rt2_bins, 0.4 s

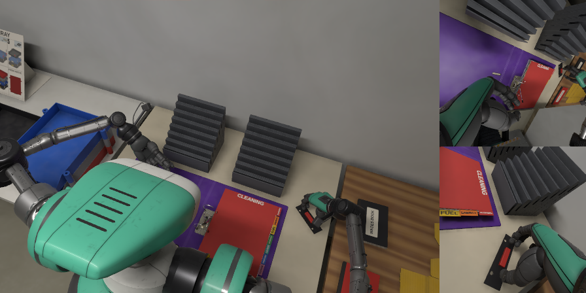R 511 -385 36, 0 0 -100, 70 72 0, 55, tips 15 11 124, 23 81 125, 6 82 125, -10 40 66, -22 39 59. L 406 120 214, -41 -91 -7, -29 6 95, 7, tips 14 -35 124, 24 -58 126, 6 -58 125, -10 -40 66, -21 -39 60. Base. Camera -153 -252 1137, 59 20 -78, 35 -94 2

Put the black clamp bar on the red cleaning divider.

0 128 128 115 128 128 130 108 128 128 128 128 128 128 128 128 128 128 128 128 128 128 128 128 128 128 128 128 128 236 128 128 128 128 128 128 128 128 128 128 128 128 128 128 128 128 128 128
